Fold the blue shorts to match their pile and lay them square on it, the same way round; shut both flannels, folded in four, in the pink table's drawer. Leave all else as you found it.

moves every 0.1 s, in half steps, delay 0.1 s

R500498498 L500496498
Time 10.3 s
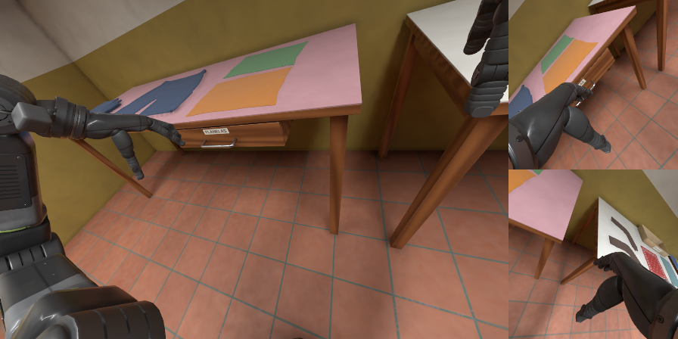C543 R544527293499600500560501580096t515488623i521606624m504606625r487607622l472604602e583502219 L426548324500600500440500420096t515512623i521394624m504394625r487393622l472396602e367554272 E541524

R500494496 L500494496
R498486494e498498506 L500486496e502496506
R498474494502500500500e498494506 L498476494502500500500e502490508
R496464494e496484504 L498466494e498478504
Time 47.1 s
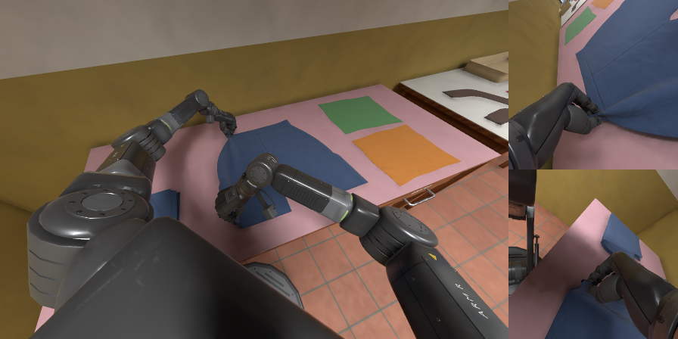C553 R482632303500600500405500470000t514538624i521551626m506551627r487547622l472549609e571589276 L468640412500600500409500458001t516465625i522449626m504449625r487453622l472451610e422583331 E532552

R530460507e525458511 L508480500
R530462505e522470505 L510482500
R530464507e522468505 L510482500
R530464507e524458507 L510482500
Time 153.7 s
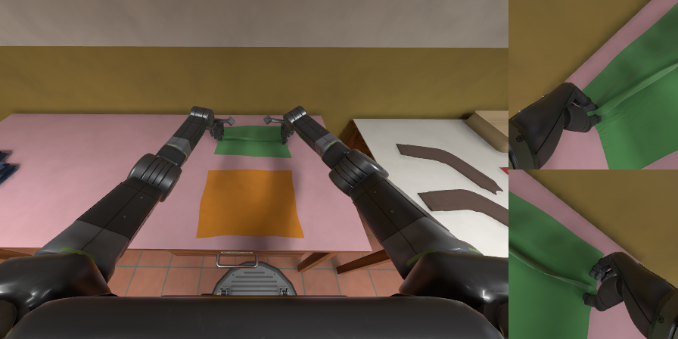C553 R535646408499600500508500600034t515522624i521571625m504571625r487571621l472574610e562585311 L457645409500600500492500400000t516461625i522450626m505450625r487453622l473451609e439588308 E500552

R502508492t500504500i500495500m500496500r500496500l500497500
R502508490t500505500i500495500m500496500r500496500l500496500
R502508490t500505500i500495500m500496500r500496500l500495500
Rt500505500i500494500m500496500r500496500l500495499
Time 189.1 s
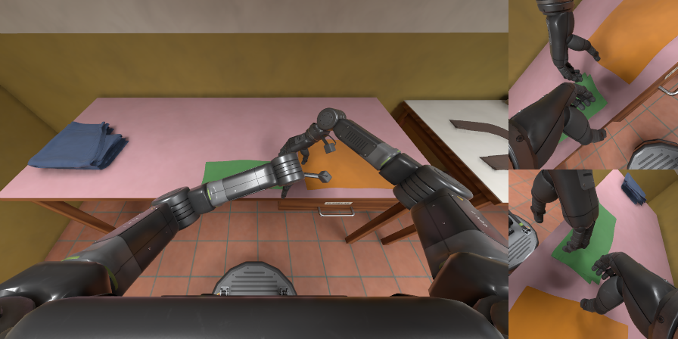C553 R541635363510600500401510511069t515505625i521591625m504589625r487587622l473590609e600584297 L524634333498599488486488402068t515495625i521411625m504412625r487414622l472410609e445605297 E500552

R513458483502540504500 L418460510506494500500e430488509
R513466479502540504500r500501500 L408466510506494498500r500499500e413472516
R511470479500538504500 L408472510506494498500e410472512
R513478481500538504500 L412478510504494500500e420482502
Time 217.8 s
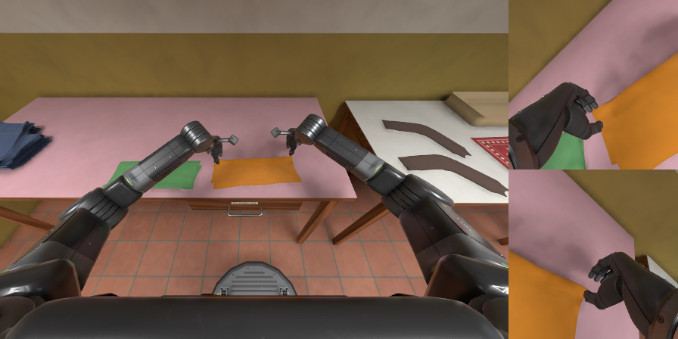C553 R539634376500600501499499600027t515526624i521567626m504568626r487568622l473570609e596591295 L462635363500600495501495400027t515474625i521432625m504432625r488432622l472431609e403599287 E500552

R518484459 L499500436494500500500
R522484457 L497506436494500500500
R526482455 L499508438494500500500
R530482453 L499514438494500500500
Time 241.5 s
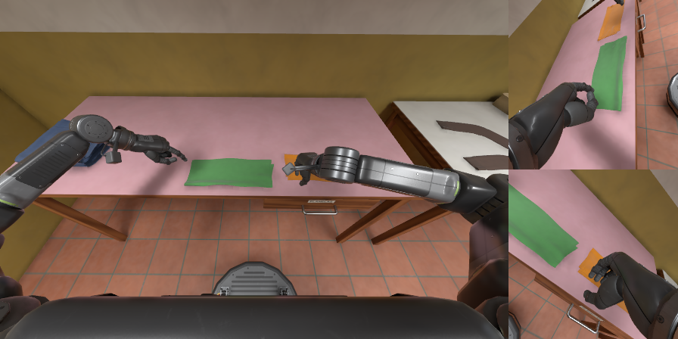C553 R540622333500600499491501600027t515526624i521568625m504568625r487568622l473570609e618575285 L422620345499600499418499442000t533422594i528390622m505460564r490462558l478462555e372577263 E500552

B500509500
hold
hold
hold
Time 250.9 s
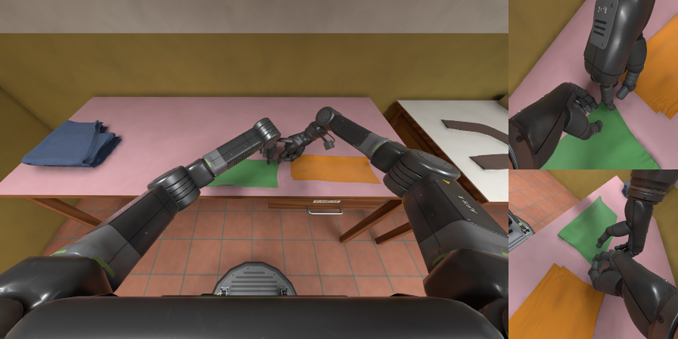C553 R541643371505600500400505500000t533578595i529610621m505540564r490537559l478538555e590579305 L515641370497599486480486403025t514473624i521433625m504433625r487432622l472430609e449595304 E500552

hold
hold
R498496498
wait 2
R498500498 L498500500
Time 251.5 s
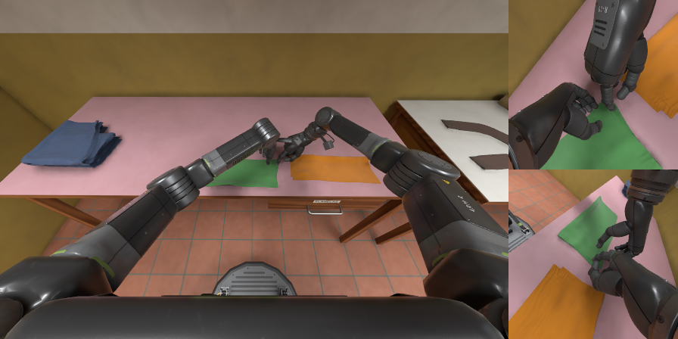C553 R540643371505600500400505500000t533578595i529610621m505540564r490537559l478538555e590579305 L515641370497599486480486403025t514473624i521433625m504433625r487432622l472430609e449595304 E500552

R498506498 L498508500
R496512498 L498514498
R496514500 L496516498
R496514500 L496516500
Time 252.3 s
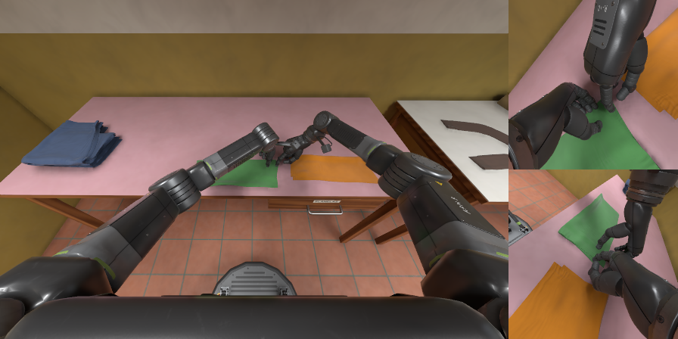C553 R540647372504600500400504500000t533578595i529611621m505540564r490537559l478538555e588581305 L515646371497599487480487403024t514473624i521434625m504433625r487432622l472430609e449596304 E500552

R498504498 Li500498501
Ri499498501 L496504498i501497501m500499501
R498502498
hold
Ri499498502 L498502498i500496501
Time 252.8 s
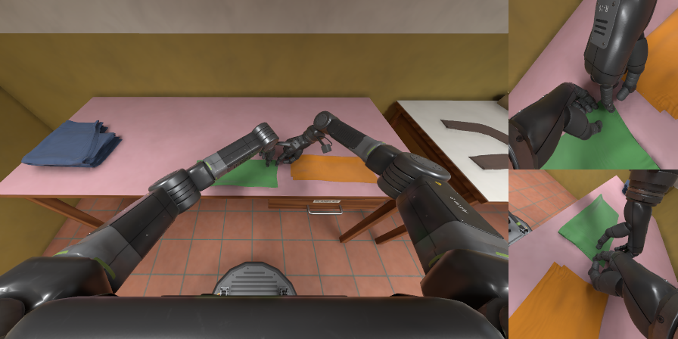C553 R540647372504600500400504500000t533578595i529611621m505540564r490537559l478538555e588581305 L515645371497599487480487403024t514473624i521434625m504433625r487432622l472430609e449596304 E500552

hold
Ri499497501 Li500495501
Ri500498501
Ri500497501 Lm500498500
Li500495501
hold
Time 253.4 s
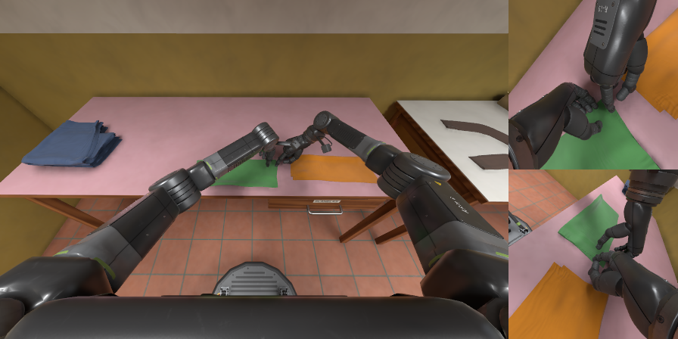C553 R540647372504600500400504500000t533578595i529611622m505540564r490537559l478538555e588581305 L515645371497599487480486403025t514473624i521434625m504432625r487432622l472430609e450596304 E500552

L498502494i500495501m500499501
Ri499496500 L498502492
L498502492i501495501
L498502492
L498504490
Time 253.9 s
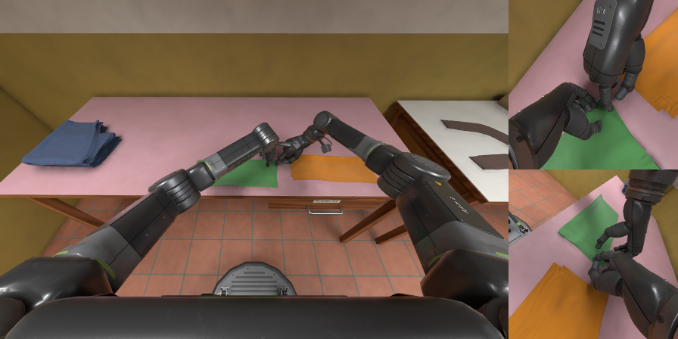C553 R540647372504600500400504500000t533578595i529610620m505540564r490537559l478538555e588581305 L515645371497599487480487403027t514473624i521431626m504432626r487432622l472430609e449596304 E500552

Ri499496502 L498502490i500498501
L498502490m499501500
L498504490i500500501
L498504490i500501500m500501499
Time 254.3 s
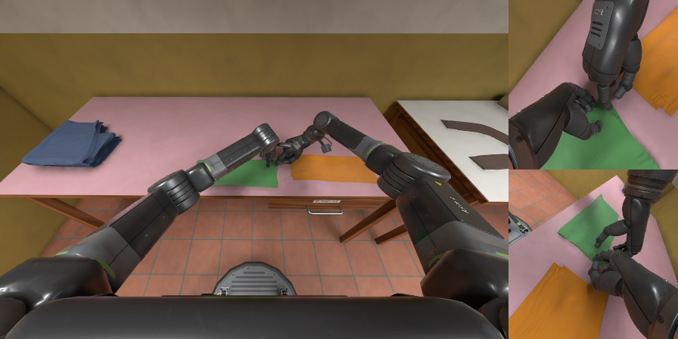C553 R540647372504600500400504500000t533578595i529610621m505540564r490537559l478538555e588581305 L515645369497599487480487403028t514473624i521429626m504432626r487432622l472430609e449597303 E500552

L498504490i500502499
L498502490i500502499
Ri499495502 L498502490
L498502490i500501500
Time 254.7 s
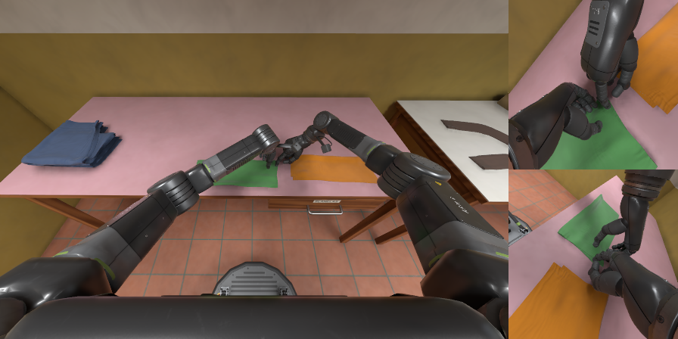C553 R540647372504600500400504500000t533578595i529610621m505540564r490537559l478538555e588581305 L515645368497599487480487403026t514473624i521431626m504433625r487432622l472430609e448598303 E500552

L498502490
L498502492i500501500
L498502492i500501500
Ri499495502 L500502490
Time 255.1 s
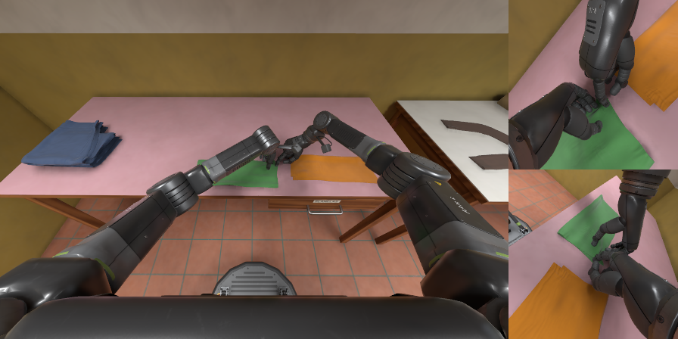C553 R540647372504600500400504500000t533578595i529610621m505540564r490537559l478538555e588581305 L515645367497599487480487403026t514473624i521432625m504433625r487432622l472430609e448598303 E500552

L500502490
L498502492
L498502492
Ri500496502
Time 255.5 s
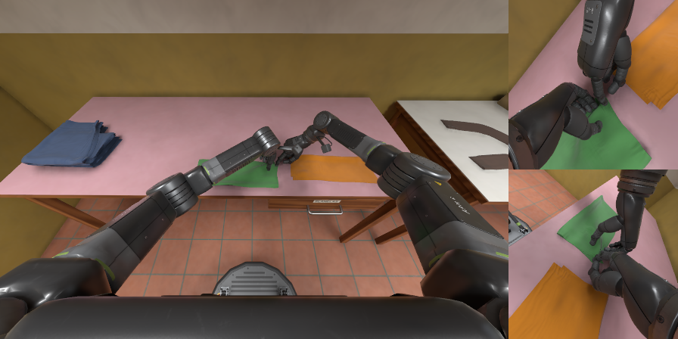C553 R540647372504600500400504500000t533578595i529609622m505540564r490537559l478538555e588581305 L515645366497599487480487403025t514473624i521433625m504433625r487432622l472430609e447599302 E500552

hold
Ri500497501
Li501500500
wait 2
R502492498500498496500 L498500496
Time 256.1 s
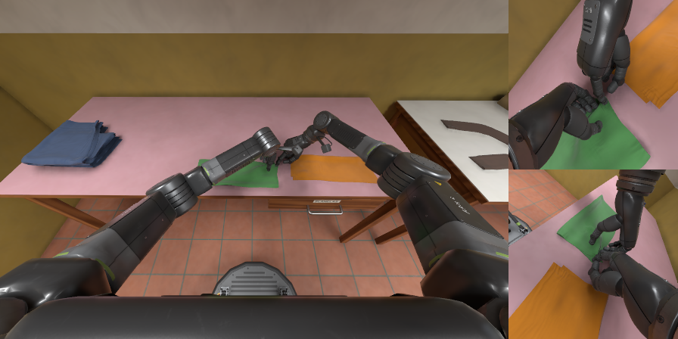C553 R540647372504600500400504500000t533578595i529609622m505540564r490537559l478538555e588581305 L516645365497599487480486403025t514473624i522434625m504433625r487432622l472430609e447599302 E500552

R506480496i499498501
R510464496502502496500 L498498496i500499500
R514452493502508498500i500502499 L496492496
R519444487500518502500 L496476496
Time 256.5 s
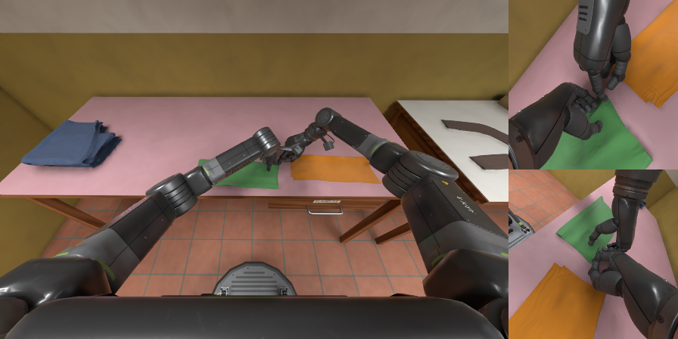C553 R542641371505600500400505501000t533578595i528607623m505540564r490537559l478538555e592579304 L515645365497599486480486403025t514473624i522433625m504433625r487432622l472430609e447599302 E500552

R523446479500526506500i501502499 L494460498i499500500
R525460473502528508500 L490458498500502498500
R525478471504528508500 L488466497500506498500
R523488471504528506500i500501500 L484472497502510498500
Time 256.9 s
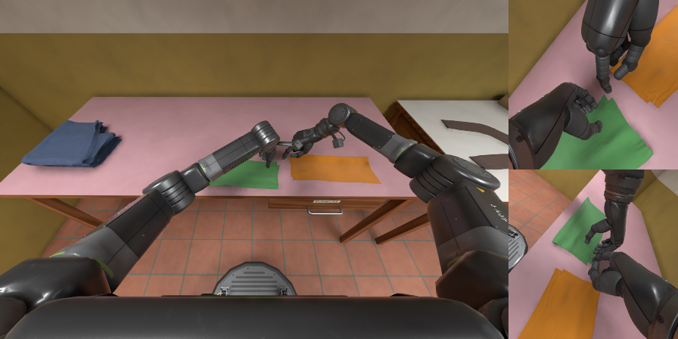C553 R547634367501600501402501520000t533578595i529609622m505540564r490537559l478538555e604577297 L514638365497599487478486403026t514473624i521433625m504433625r487432622l472430609e444597303 E500552

R521490473506528506500 L480474497502512498500
R521492471506528506500e548490454 L472476495502514498500
R523494471506526506500 L468476496502514498500
R523492471506526506500 L462476494504512498500
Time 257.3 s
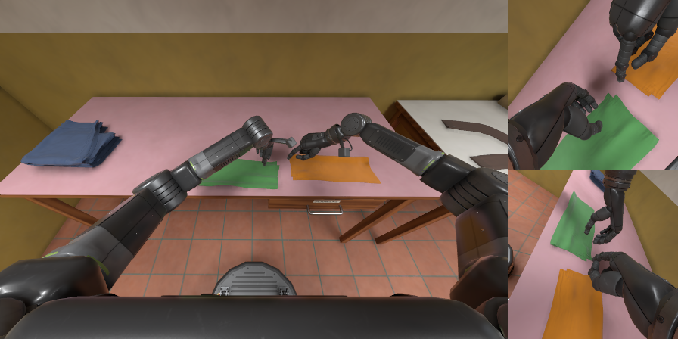C553 R552632361497600506409495540000t533578595i529610622m505540564r490537559l478538555e615575287 L508633364497599489468489406026t514473624i521433625m504433625r487432622l472430609e438597303 E500552

R521494471506526506500 L458476494504512498500
R519494469506526506500 L454480492502512500500
R521494469506528506500 L448480492502514500500
R521494469506528506500 L444480493502514498500
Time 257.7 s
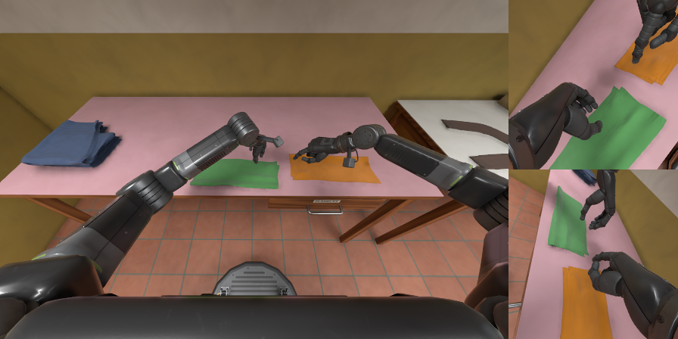C553 R556631357494599510417490554000t533578595i529610622m505540564r490537559l478538555e623573278 L500629363497600491461490408026t514473624i521433625m504433625r487432622l472430609e428597302 E500552

R521496469506528506500 L436480493502512498500
R519494469506526506500 L432480491502512498500
R519496469506526506500 L428482491502512498500e429490483
R518496467506526506500 L423484490502514498500
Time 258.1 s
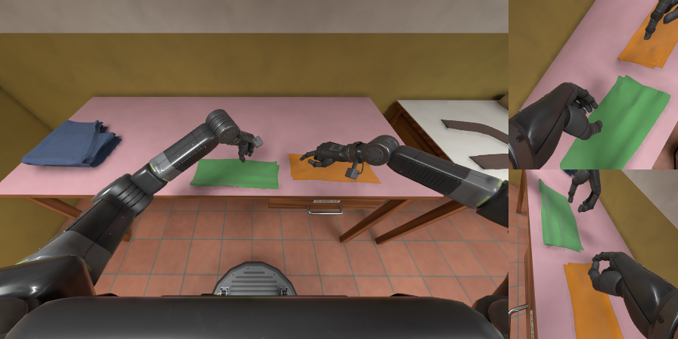C553 R561630351492599515429484569000t533578595i529610622m505540564r490537559l478538555e629570268 L487626361497600493453493412026t514473624i521433625m504433625r487432622l472430609e415596298 E500552

R518496467506526506500 L417484490502514498500
R516494467506528506500 L413484490502512498500
R516496465506528506500 L407486488502512498500
R516498465506528506500 L403488489504512498500
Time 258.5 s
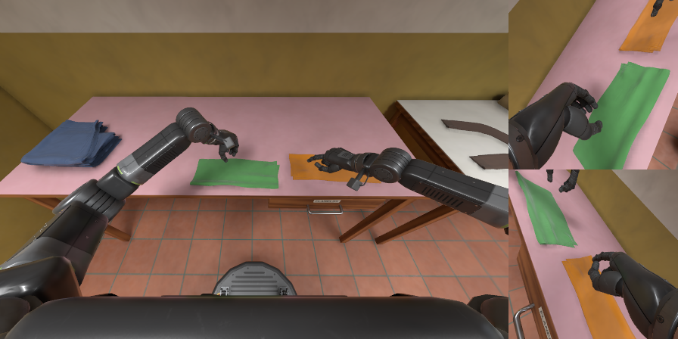C553 R565630345492597521444478580000t533578595i529610622m505540564r490537559l478538555e633568259 L471623358498600495445495417026t514473624i521433625m504433625r487432622l472430609e400593291 E500552

R516496465506528504500 L397490487502512498500
R516496465506528506500 L393490487502512498500
R516496465506528506500 L389490487502514498500
R516498465506526506500 L385492487502514500500
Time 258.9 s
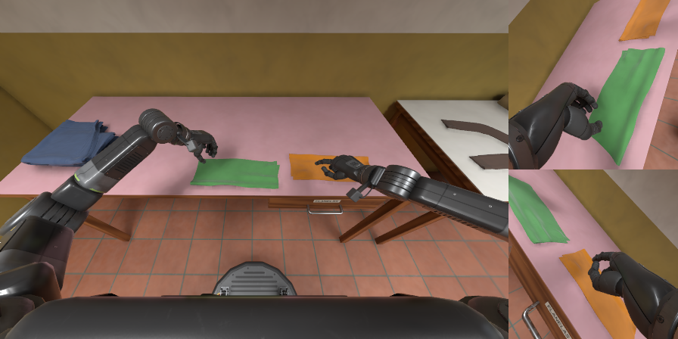C553 R570629339492596526461473588000t533578595i529610622m505540564r490537559l478538555e635567251 L450621355499600498438498422026t514473624i521433625m504433625r487432622l472430609e386589279 E500552

R514498463506526506500 L381494488502512500500
R512498467506524506500 L389496487502510498500
R511498471504522504500 L401498489502510498500
R509498480504518504500 L422498492502508500500
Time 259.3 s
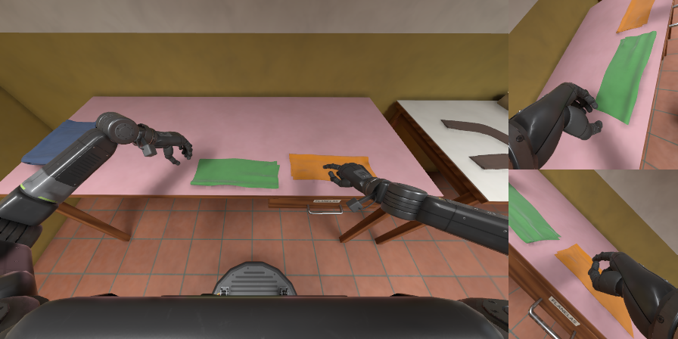C553 R573629333494595531477468592000t533578595i529610622m505540564r490537559l478538555e637564246 L428620351500600499432499427026t514473624i521433625m504433625r487432622l472430609e376583267 E500552

R505498486502512502500 L446498495502506500500
R504500492 L472500497
R502500496500502500500
hold
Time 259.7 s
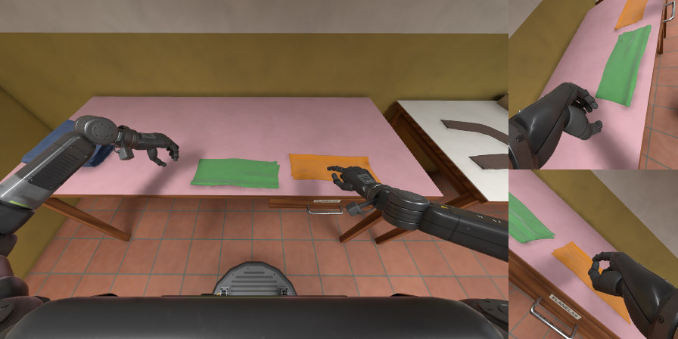C553 R574629331494594532483467593000t533578595i529610622m505540564r490537559l478538555e637563245 L421620350500600500430500429026t514473624i521433625m504433625r487432622l472430609e373581264 E500552

hold
L500498500
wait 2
R502500502 L500500500
hold
R500500502
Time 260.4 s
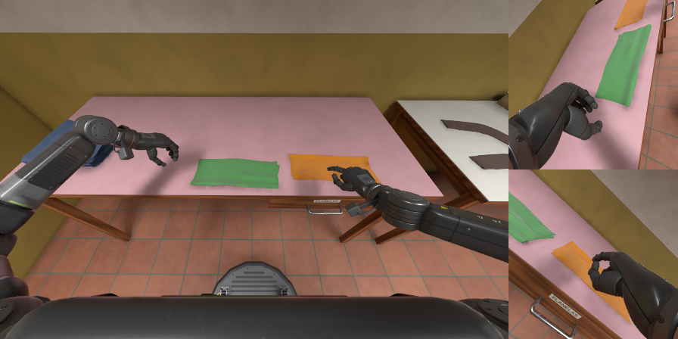C553 R574629331494594532483467593000t533578595i529610622m505540564r490537559l478538555e637563245 L421620350500600500430500429026t514473624i521433625m504433625r487432622l472430609e373581264 E500552

hold
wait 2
Rt500498502m500500501
Rt498484516i497499501m500498512r500498504l500499501
Rt494458529i495497502m500510541r500496524l502496514
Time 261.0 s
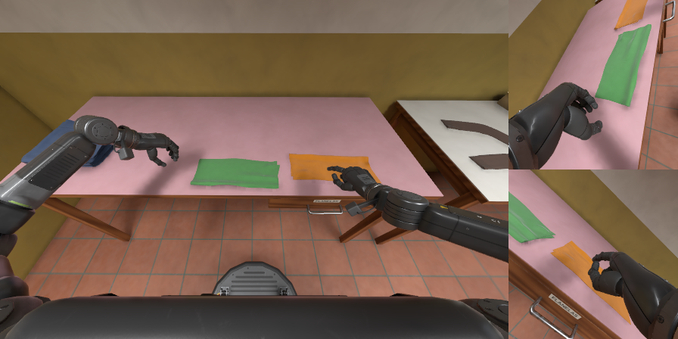C553 R574629331494594532483467593000t533574600i528610622m505539567r490537560l478537555e637563245 L421620350500600500430500429026t514473624i521433625m504433625r487432622l472430609e373581264 E500552

Rt489432527i493496502m499541556r498526556l500506539
Rt486430513m499564545r497563556l496540551
Rt487450500i497498501m499554519r498564534l493571530
Rr500540506l495557507
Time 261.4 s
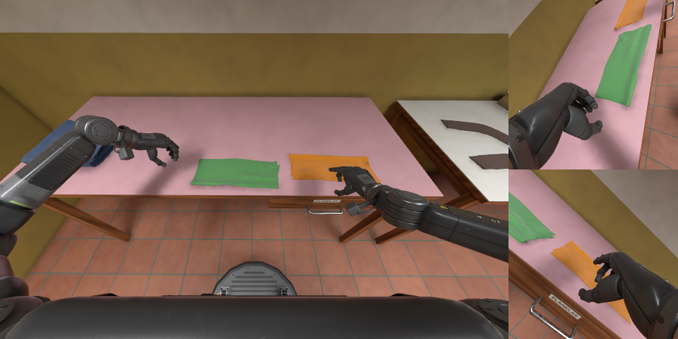C553 R574629331494594532483467593089t518497626i521607624m504596627r487588624l476575610e637563245 L421620350500600500430500429026t514473624i521433625m504433625r487432622l472430609e373581264 E500552

Rt497491497m500510498r500517498l497524495
Rm500504499r500510498l499508496
R500500496t500508501i500495501m500494500r500496499l500495502
R500500490502500500500t500514501i500489501m500487500r500489500l500493503
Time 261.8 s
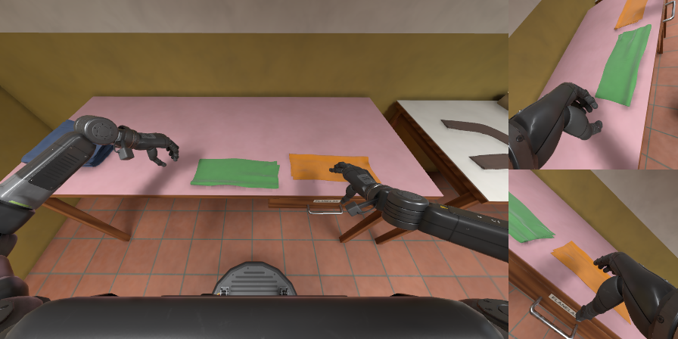C553 R574629331494594532483467593096t515489623i521605624m504606625r488605622l472602604e637563245 L421620350500600500430500429026t514473624i521433625m504433625r487432622l472430609e373581264 E500552

R497502482506502502500t500516501i500488501m500487500r500488500
R497504474508504502500t500512500i500488500m500488500r500489500l500494503
R494506466510504502500t500513500i500489500m500488500r500489500l500491502
R494508460510504502500t500514500i500489500m500488500r500488500l500486502
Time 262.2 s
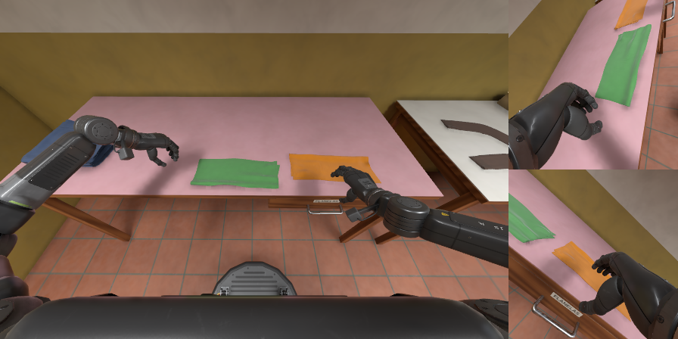C553 R574630326494593537485462591063t515509624i521588626m504587625r488587622l472590609e637561243 L421620350500600500430500429026t514473624i521433625m504433625r487432622l472430609e373581264 E500552

R494512460512504501500t500513500i500489500m500488500r500488500l500487500
R494516460512504501500t500510500i500488500m500488500r500488500l500489500
R494518464512506501500t500498500i500496500m499500500r500496500l500497500
R495518468512506501500t500508498i500495499m500498499r500496500l500497500
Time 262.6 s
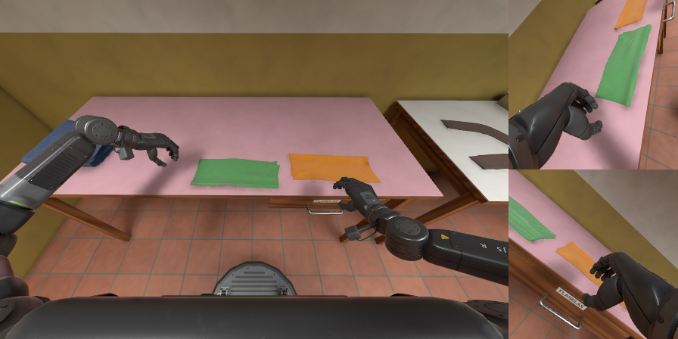C553 R573633319494590544488456589038t515522624i521575626m504573625r488574622l472575609e638561241 L421620350500600500430500429026t514473624i521433625m504433625r487432622l472430609e373581264 E500552

R495518474512504501500t499500500i500497500m500497500r500497500
R497520478512504501500t500503500i500495500l500497500
R497522482512506499500t500498500i500499500m500499500
R497526484510506500500t501514497i500493498m500498499
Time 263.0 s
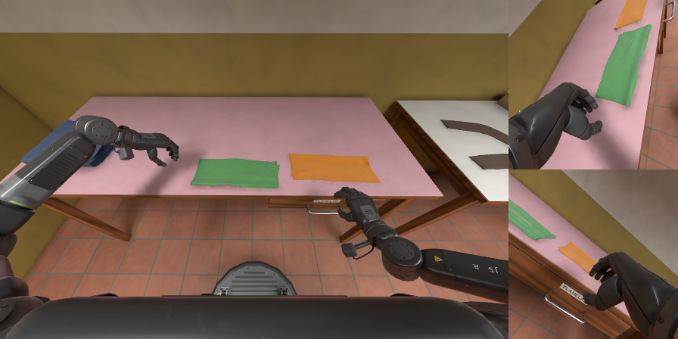C553 R573637314495586552492448585033t515523624i521571625m504571625r488570622l472573609e637566241 L421620350500600500430500429026t514473624i521433625m504433625r487432622l472430609e373581264 E500552

R497528486508504500500t500501500i500499500m500499500
R497532488508504502500t500505499i500497500m500498500
R498536490508506500500t499494502i500502501m500499501e490540504
R498540490508506500500e488542507
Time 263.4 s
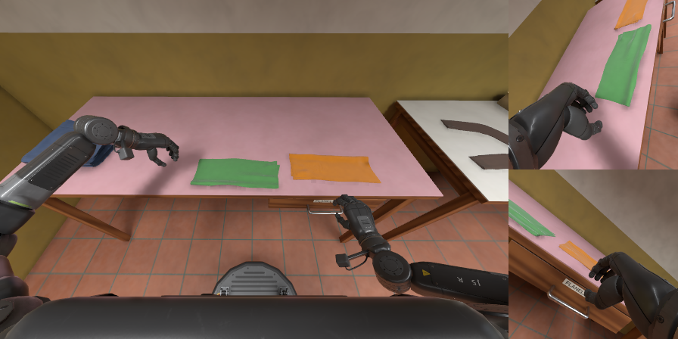C553 R572643312496582557495443582026t515528623i521568625m504570625r488570622l472572609e635573241 L421620350500600500430500429026t514473624i521433625m504433625r487432622l472430609e373581264 E500552

R498538492508506500500t500496501
R498540492508504500500i500501500
R498540494508504500500
R498538496506504500500
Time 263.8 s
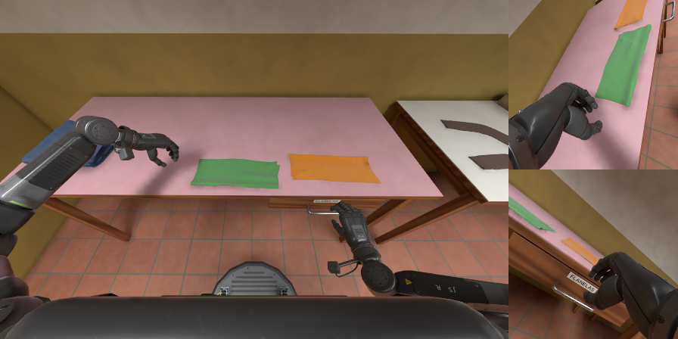C553 R572652310498578563498437578031t515524624i521570625m504570625r488570622l472572609e632582241 L421620350500600500430500429026t514473624i521433625m504433625r487432622l472430609e373581264 E500552

R500534500504504500500
R500532506
R501530512
R501530520
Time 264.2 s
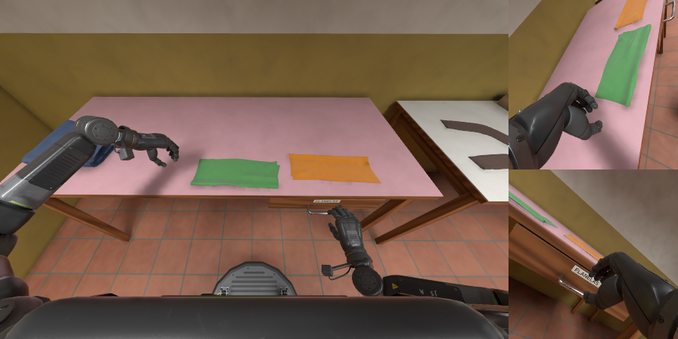C553 R572659311499577564499436577031t515524624i521570625m504570625r488570622l472572609e630588241 L421620350500600500430500429026t514473624i521433625m504433625r487432622l472430609e373581264 E500552

R501528522
R501524524
R503518520
R501512516
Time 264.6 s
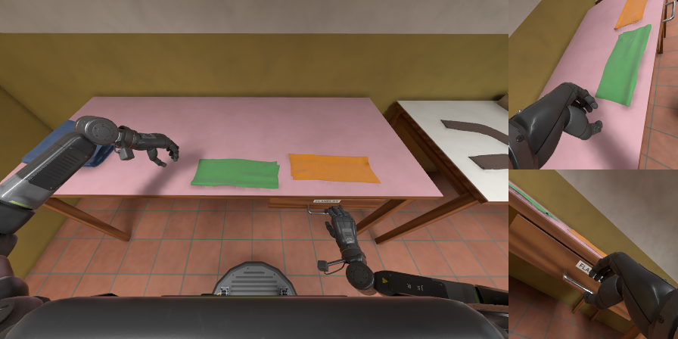C553 R572664315499577564499436577031t515524624i521570625m504570625r488570622l472572609e628592243 L421620350500600500430500429026t514473624i521433625m504433625r487432622l472430609e373581264 E500552

R500508510
hold
hold
hold
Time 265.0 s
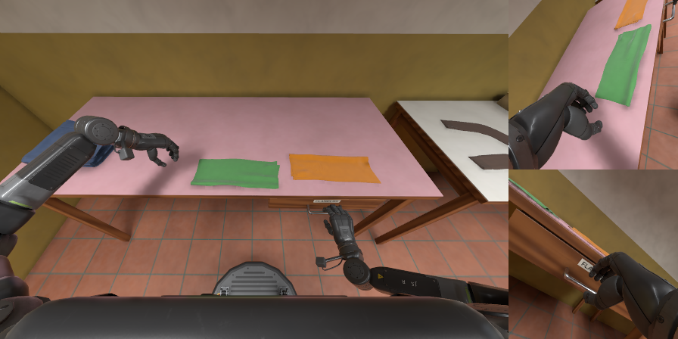C553 R572665316500577564499436577031t515524624i521570625m504570625r488570622l472572609e627593243 L421620350500600500430500429026t514473624i521433625m504433625r487432622l472430609e373581264 E500552

R500500502
hold
R500502504
R500504506
R500508508
R500508508
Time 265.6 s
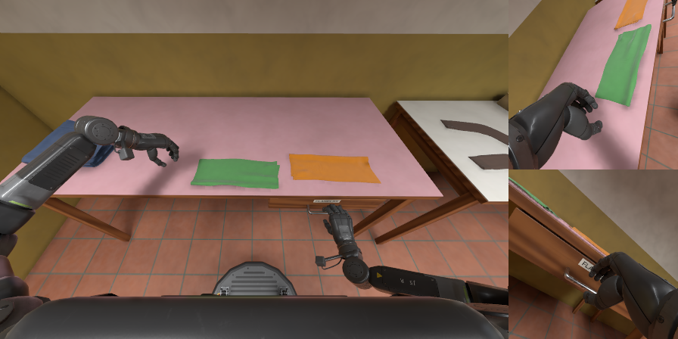C553 R572666317499577564499436577031t515524624i521570625m504570625r488570622l472572609e626594243 L421620350500600500430500429026t514473624i521433625m504433625r487432622l472430609e373581264 E500552

R502508508502500500500
R502508508
R502510508
R500508508
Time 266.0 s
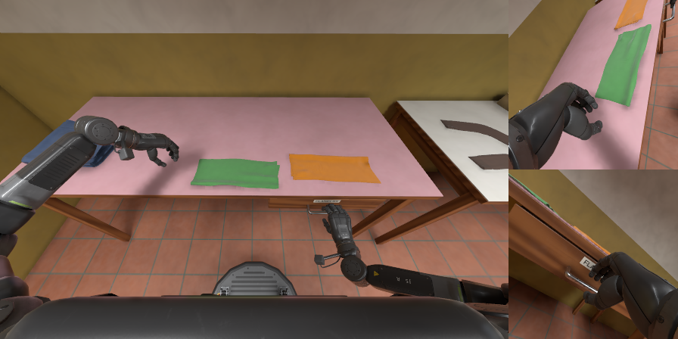C553 R572669319499576565499435576031t515524624i521570625m504570625r488570622l472572609e625596244 L421620350500600500430500429026t514473624i521433625m504433625r487432622l472430609e373581264 E500552

R500508508
R500510508
R500510508
R500508508
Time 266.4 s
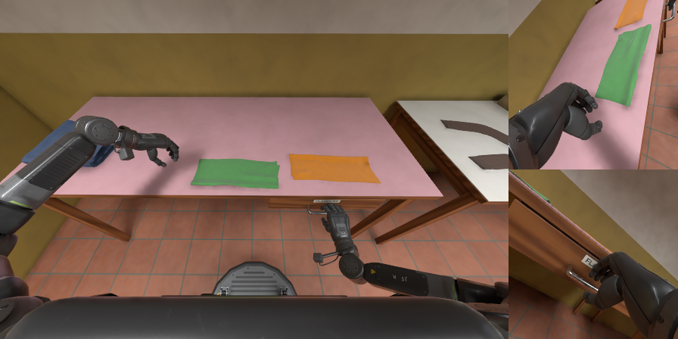C553 R572671321499576565499435576031t515524624i521570625m504570625r488570622l472572609e624597244 L421620350500600500430500429026t514473624i521433625m504433625r487432622l472430609e373581264 E500552

R500508508
R500508508
R500508506
R502506506
